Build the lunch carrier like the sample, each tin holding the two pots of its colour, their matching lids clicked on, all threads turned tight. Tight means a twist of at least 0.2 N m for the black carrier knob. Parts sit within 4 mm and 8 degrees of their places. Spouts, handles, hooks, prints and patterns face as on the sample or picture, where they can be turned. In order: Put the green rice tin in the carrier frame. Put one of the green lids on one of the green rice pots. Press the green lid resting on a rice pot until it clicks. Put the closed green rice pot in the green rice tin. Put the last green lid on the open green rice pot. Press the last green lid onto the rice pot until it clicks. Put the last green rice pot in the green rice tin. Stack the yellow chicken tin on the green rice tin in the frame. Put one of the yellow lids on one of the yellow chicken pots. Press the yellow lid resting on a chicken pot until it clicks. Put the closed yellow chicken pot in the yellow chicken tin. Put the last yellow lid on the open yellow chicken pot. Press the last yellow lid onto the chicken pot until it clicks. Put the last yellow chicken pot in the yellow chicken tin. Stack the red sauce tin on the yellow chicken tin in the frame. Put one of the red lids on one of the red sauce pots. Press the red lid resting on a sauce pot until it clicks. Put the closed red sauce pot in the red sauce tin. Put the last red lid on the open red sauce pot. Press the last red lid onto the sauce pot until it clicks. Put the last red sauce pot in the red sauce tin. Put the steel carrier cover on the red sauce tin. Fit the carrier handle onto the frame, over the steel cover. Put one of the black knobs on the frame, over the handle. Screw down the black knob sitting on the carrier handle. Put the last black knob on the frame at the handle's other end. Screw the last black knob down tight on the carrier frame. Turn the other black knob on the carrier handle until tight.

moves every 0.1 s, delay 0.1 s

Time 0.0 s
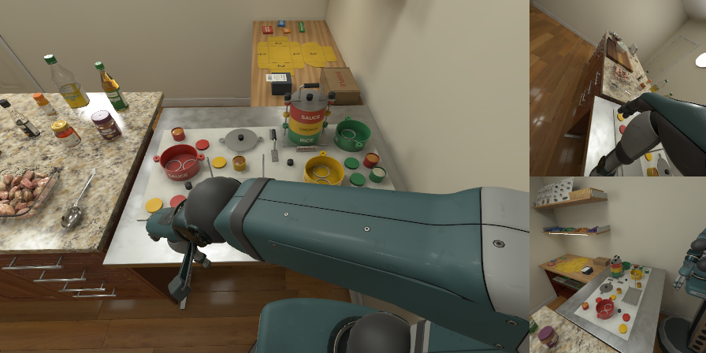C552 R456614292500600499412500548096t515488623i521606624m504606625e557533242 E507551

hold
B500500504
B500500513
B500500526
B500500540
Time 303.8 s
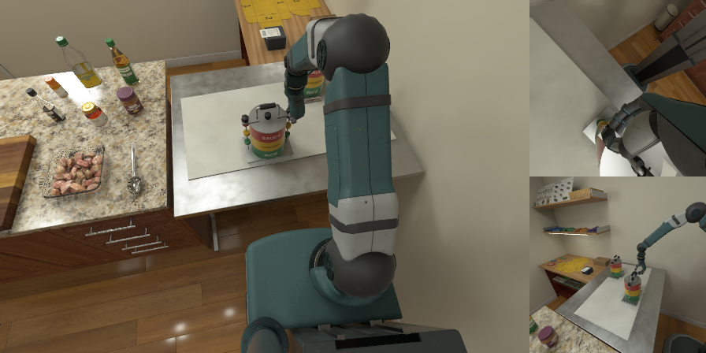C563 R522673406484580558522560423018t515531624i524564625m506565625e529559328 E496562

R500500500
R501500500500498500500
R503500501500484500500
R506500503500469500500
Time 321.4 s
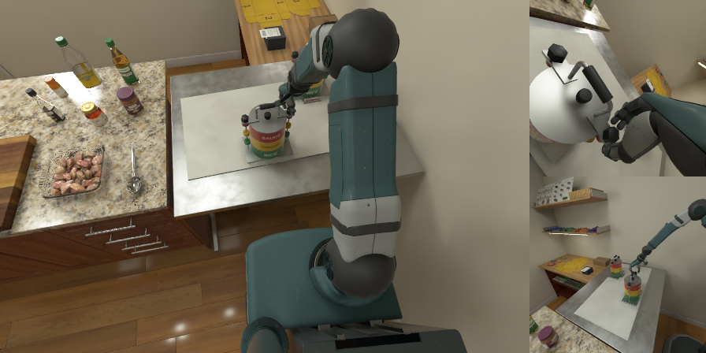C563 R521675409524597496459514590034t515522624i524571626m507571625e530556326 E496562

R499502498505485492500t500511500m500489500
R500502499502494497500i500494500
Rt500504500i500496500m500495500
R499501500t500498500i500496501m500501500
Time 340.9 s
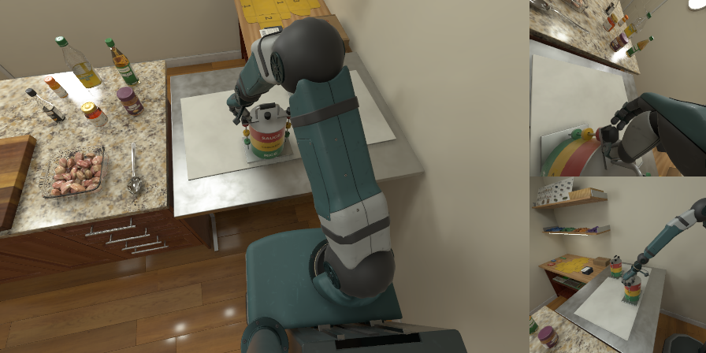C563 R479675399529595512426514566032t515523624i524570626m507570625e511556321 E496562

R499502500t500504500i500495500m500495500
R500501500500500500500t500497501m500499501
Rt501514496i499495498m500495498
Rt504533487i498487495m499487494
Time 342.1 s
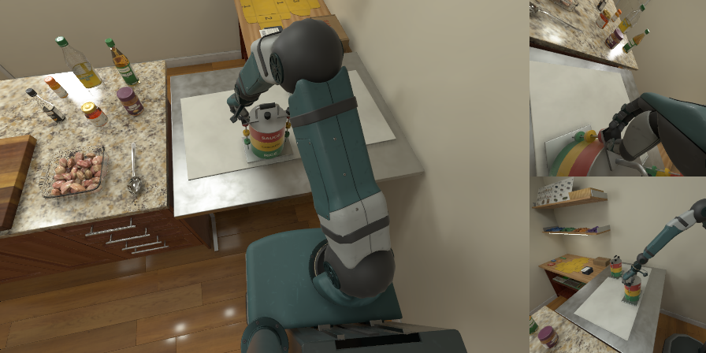C563 R478675399523597501437514576017t511530623i524559623m508565624e511557322 E496562

R504501504494522510500t512534485i498492497m497484494
R506502505494523510500t514531487i498493497m499484494
R506501505495523510500t516530487i498494497
R505501504496522510500t516529488
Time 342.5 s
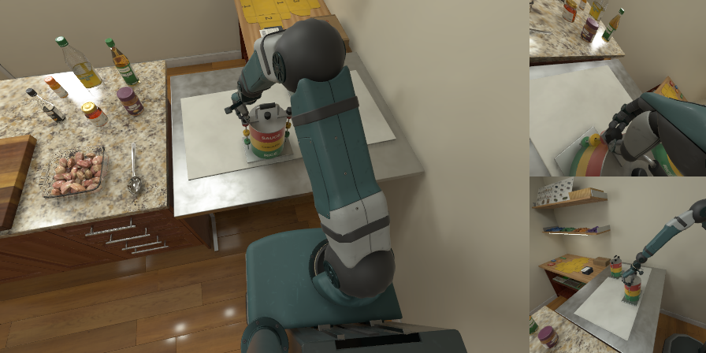C563 R478675399508599488460514590017t507531623i524560624m506566624e512558323 E496562

R504501503497522511500t516529488i498492497m499485494
R503501502497522511500t517532486i498490497m498484493
R504502502498520511500t514533484i498490496m498483492
R505501502499517509500t505535483i498487496m499479492
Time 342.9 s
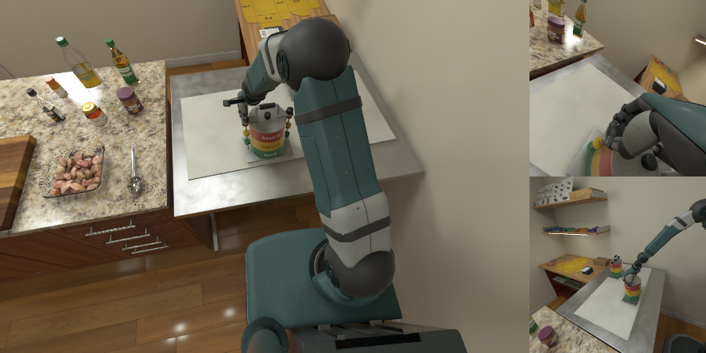C563 R478675400489598484486514598014t519533623i523559623m506566624e514557323 E496562

R506501502499511506500
hold
Rt505534484i498490496
Rt505531486i498492496m499483493
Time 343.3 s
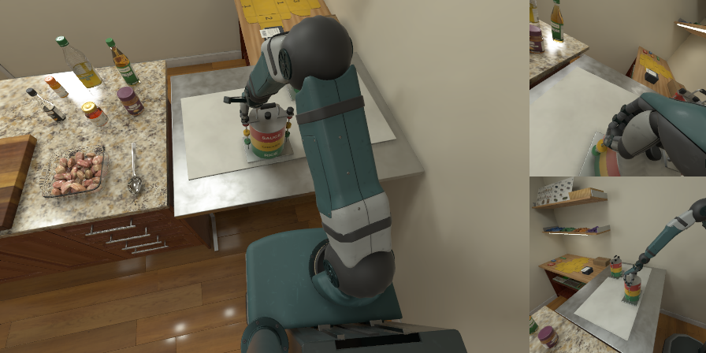C563 R479675400478597487499513599014t518533623i524557624m506565624e515557323 E496562

Rt503523492i499495498m499488496
Rt501508498i499498499m500496499
R504500501t500499500i500501500m500501500
Rt500498499i500503500m500503500
R504500501t500496499i500505500m500505500
Rt499492500i500511501m500509501
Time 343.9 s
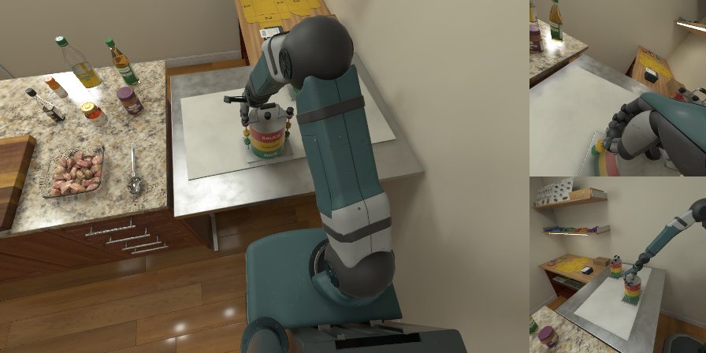C563 R479675400478597486500514599020t518529624i524561624m507567624e515556322 E496562

R501500500t498491501i500512501m500505501
Rt498495501i499510501m500500501
R500500500t498499500i500503500
Rt499501500i500499500
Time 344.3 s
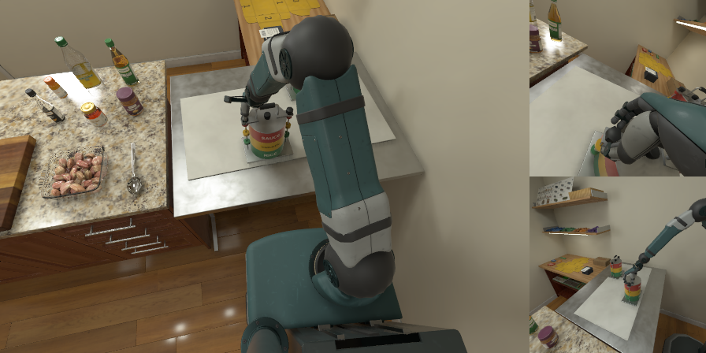C563 R479675400478596486500514599037t516521624i524573625m507572626e515557322 E496562

hold
R500499500500498499500
R498498500500490494500
R497498500501480489500
R496499500503473485500
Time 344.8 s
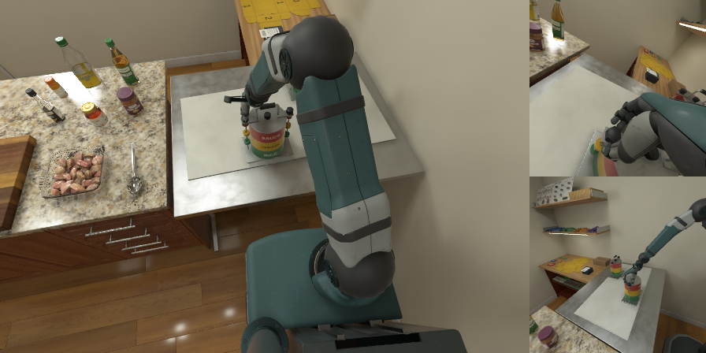C563 R479675400482597485495514599034t515522624i524572625m507571626e514557322 E496562

R496499499504469484500
R496499498506467484500
R497500497507467485500
R497500497508471487500
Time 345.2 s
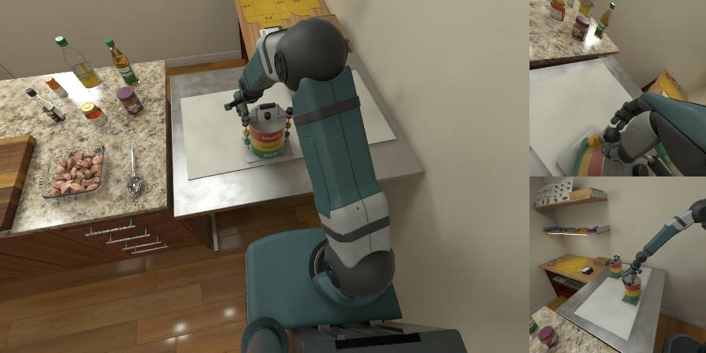C563 R479675400509599488458514590034t515522624i524572625m507571626e513557322 E496562

R499501497508476490500t500505500i500495500m500493500
R500501498506486494500t500512500i500488500m500489500
R500502499m500494499
Rt500504500i500495500m500499499
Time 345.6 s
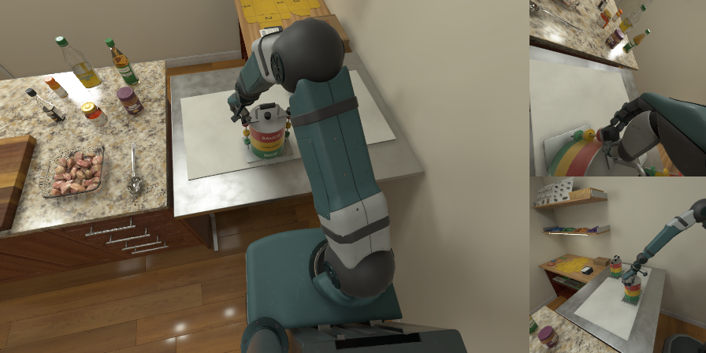C563 R479675400525597505433514573025t515527624i524567625m507566626e512557321 E496562

Rt501508497i499497498m499493497
Rt503525490i498489495m499485494
Rt505539481i497481492m498479490
Rt506543477i497479491m499477488
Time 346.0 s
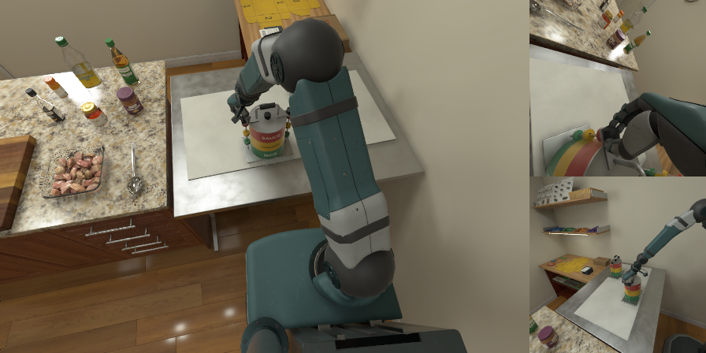C563 R479675400526597505433514572018t515529624i524563625m506564625e511557321 E496562

Rt506543476i496478491m499478489
R499500500497505502500i495477491m503483492
R499500501495511505500t506541478m503485493
R498501499493516507500t503538481i496479492m499486493
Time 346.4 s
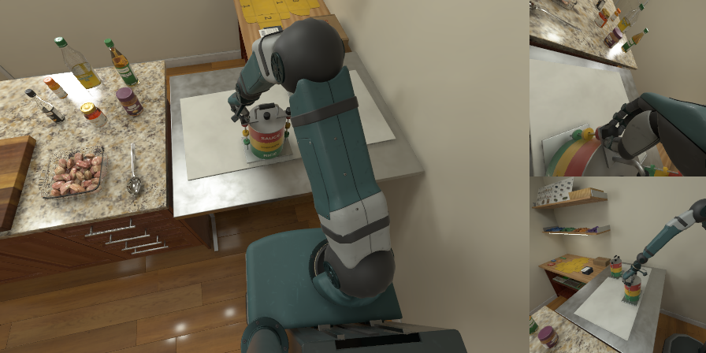C563 R478675400524597502436514575015t516531624i524563625m505559624e511557321 E496562

R499501501493518507500t504534484i498482493m501488494
R500502501494519508500t505530487i498485494m502489495
R500502501495519508500t506527489i497487495m502490496
R500502500495519509500t506526491i497488496m501491498
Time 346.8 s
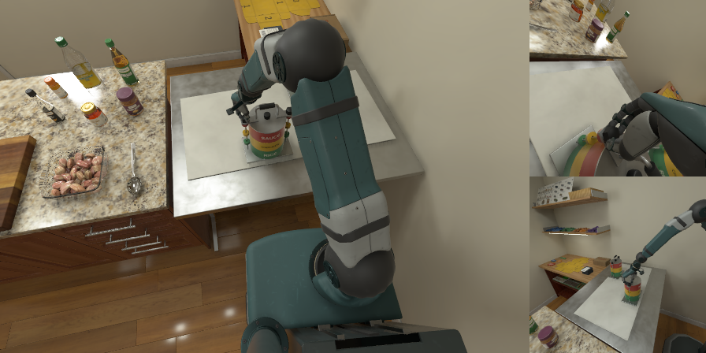C563 R479675400512599491454513588016t512530624i524561625m505561624e512558322 E496562

R500502500495519509500t507525491i498489496
R500502500496518508500
R500502500497515507500t510525491m500489496
R501502500498510504500t512526491
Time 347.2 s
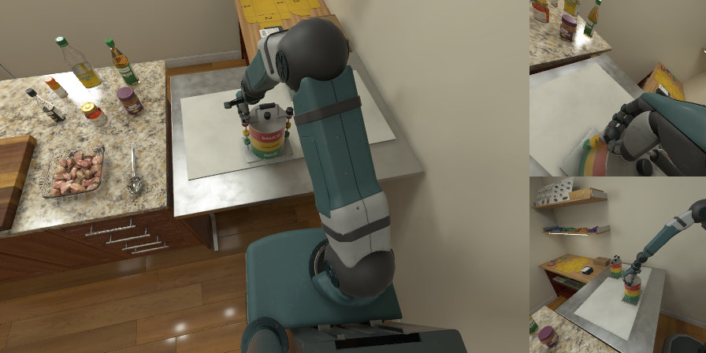C563 R479675400497599485475514596016t508530623i524560625m506563625e513557323 E496562

Rt514527490i497489496m500487495
hold
R500502500499501500500t515528490
Rt512521493i498491496m500490496
R500501500t504507499i499497499m500496499
Rt500499500i500501500m500501500
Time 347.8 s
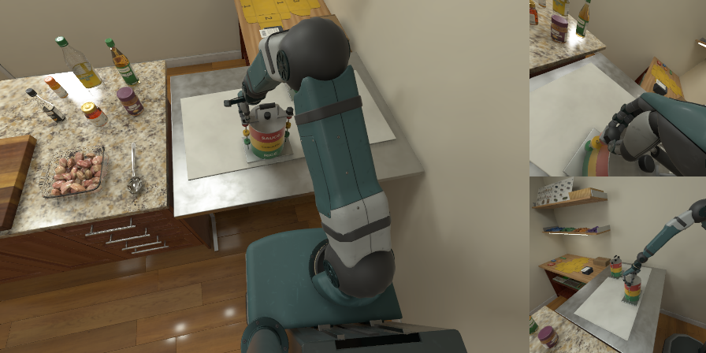C563 R479675400494599485480514597016t508530623i525560625m506563625e514557323 E496562

R500500500t500497500i500503500m500503500
Rt501496499i500505500m500505500
R500500500t505493500i500510500m500509500
Rt507494501i499509500m500506500
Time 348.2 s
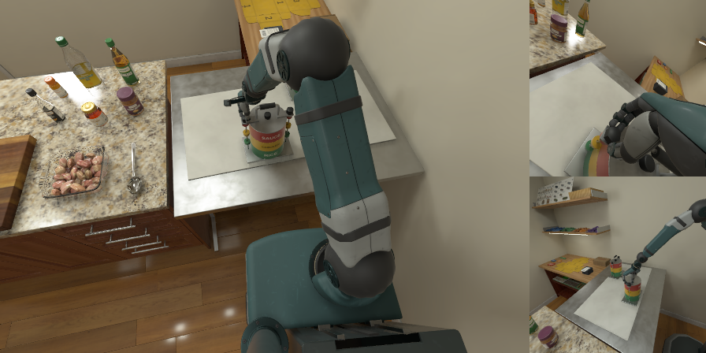C563 R479675400494598484480515597024t508526623i525565625m506567625e514557323 E496562

Rt506497501i499505500
Ri499501501
hold
hold
R500499500
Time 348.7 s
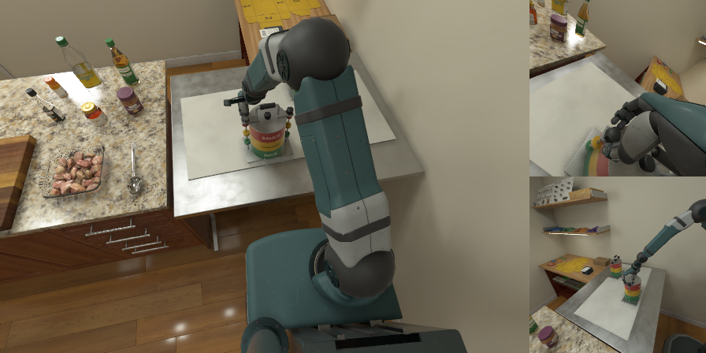C563 R479675400493598484480515597035t514522624i524571626m506572625e514557323 E496562

Rt501505500i500493499m500495500
Rt501511500i500488499m500488500
R500501500t501511500i500494500
Rt500503500i500496500m500495500
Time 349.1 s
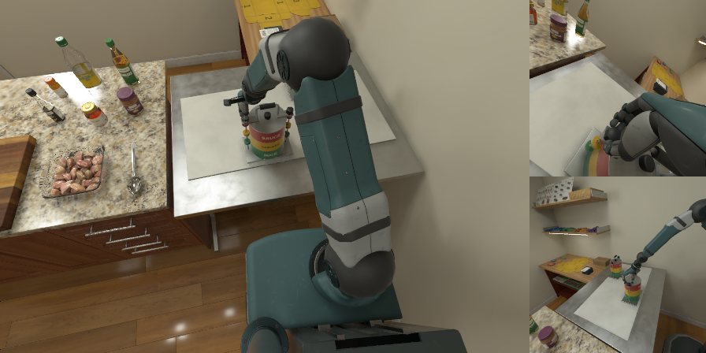C563 R479675400493598484480515597021t515528624i524563625m506565625e514557323 E496562

Rt500506498i500497499m500497498
Rt502524491i498488496m499489494
Rt505539481i497481492m499481490
Rt505543477i497480491m499479489
R500500500500501500500t505543477i497480491m499477489
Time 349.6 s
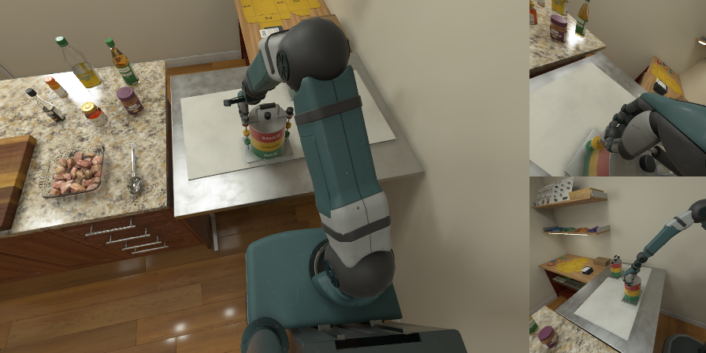C563 R479675400493598484480514597016t516531624i524560624m506563625e514557323 E496562

R501500500499506503500
R501500500499512506500t503540479i495482493m498478489
R500501500499516509500t502537482i495485494m497480491
R501501499499518511500t501533485i495487495m496482492
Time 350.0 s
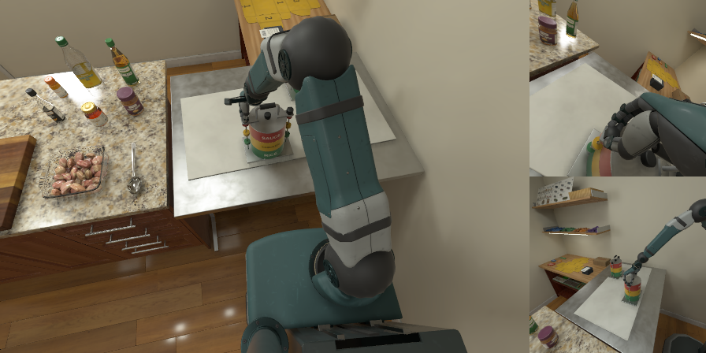C563 R480675400486598485490514599016t516530624i525559625m509563625e515557323 E496562

R503501499499519512500t503530488i497489496m496484494
R504501500500518512500t505526490i498490496m498485494
R505501500499517511500t507524491i498491496m499486494
R505501500498515509500t508523492i498493497m500486495
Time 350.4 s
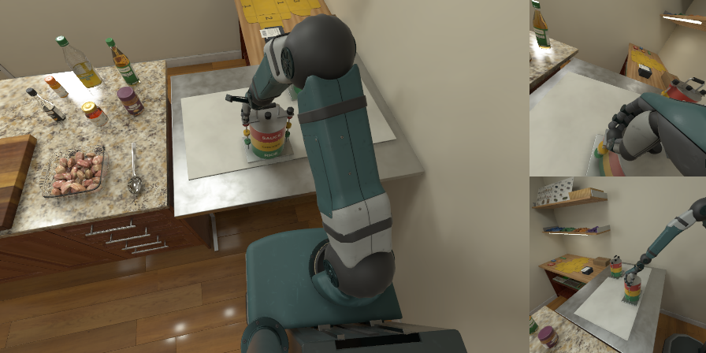C563 R479675400467594491512513598016t511531623i524559625m506564625e516556322 E496562

R504501500498509506500t508522492m499485494
Rt507526490i498491496
Rt506528489i498490496m499485494
Rt506530488i497489496m499484494
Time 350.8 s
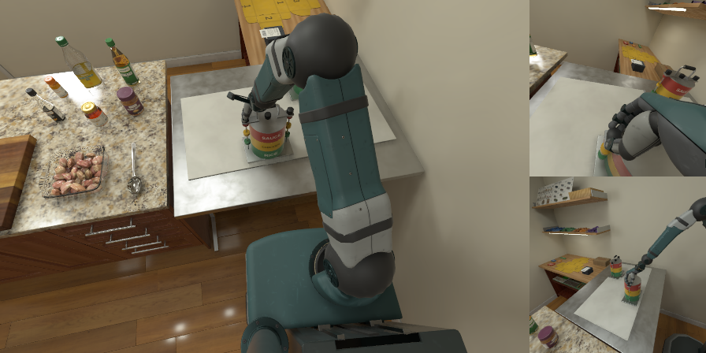C563 R480675400461592494522516596016t514530624i524559624m506564625e516556322 E496562

Rt505523492i498491497m500488495
Rt501508498i499497499m500496499
R502499500t500499500i500501500m500501500
Rt500497500i500503500m499504500
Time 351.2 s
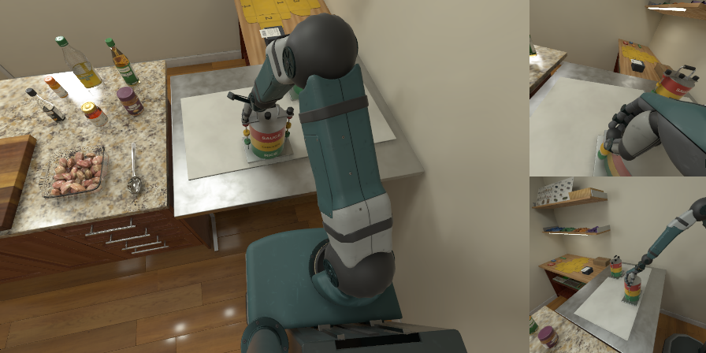C563 R480675400460592494522516596018t514529624i524560625m507563625e516556322 E496562

R500499499t500496500i500505500m500505500
Rt500494500i500510500m500508501
Rt501495500i499511500m500505501
Rt501497500i500506500
